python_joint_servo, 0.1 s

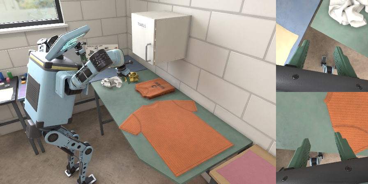R joints 6 134 20 123 -67 55 46, 446 -319 300, 29 -1 -96, 1 -100 1, 50. L joints 148 68 -108 123 -84 86 53, 446 322 301, 29 -1 -96, 0 -100 1, 50. Torso joints 443. Base. Camera -329 -1268 950, 58 62 -52, 72 -69 -1
right.servo_j([0.110, 2.332, 0.349, 2.144, -1.176, 0.967, 0.795])
right.gripper.move(0.050)
left.servo_j([2.578, 1.186, -1.877, 2.139, -1.475, 1.495, 0.933])
left.gripper.move(0.050)
torso.move(0.443)
base.move(0.000, 0.000, 0.000)

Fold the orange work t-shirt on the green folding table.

right.servo_j([0.110, 2.331, 0.349, 2.144, -1.176, 0.967, 0.794])
left.servo_j([2.578, 1.184, -1.877, 2.139, -1.474, 1.495, 0.935])
base.move(0.000, -0.006, -0.002)
